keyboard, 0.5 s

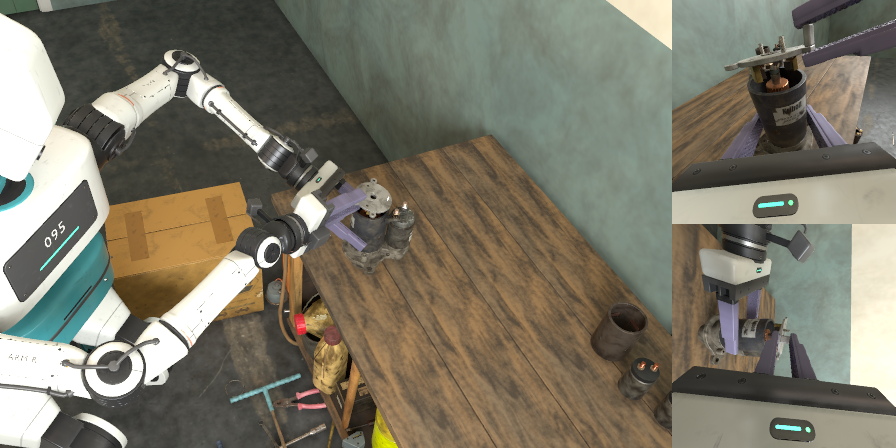R 86 921 891, 67 25 70, 33 -94 2, 21. L 125 1038 915, 79 38 -48, -52 0 -86, 75. Camera 1141, 4 74 67, 100 -5 0

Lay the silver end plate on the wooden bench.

R> a5 r19 w2 k3 l10 x11 L> x12
